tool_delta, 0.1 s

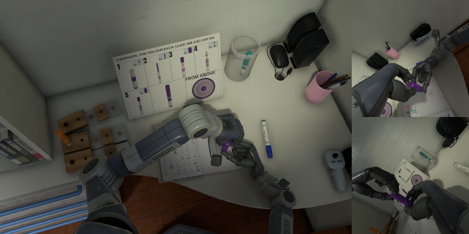R 174 1034 323, -97 -10 23, 23 1 97, 12, tips 16 33 124, 24 62 125, 6 60 125, -10 42 57, -22 41 51. L 167 976 327, 0 100 -1, -96 -1 -29, 9, tips 16 -36 124, 24 -62 126, 5 -58 126, -10 -43 56, -22 -42 51. Base. Camera 1132, 1 92 39, 100 -1 0

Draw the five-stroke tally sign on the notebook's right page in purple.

R498500500500500500488t501523491i498490497m499488494r500501499l500501499 L500499484500500500491t502477490i497513496m500512494r500500500l500500500 B500500500
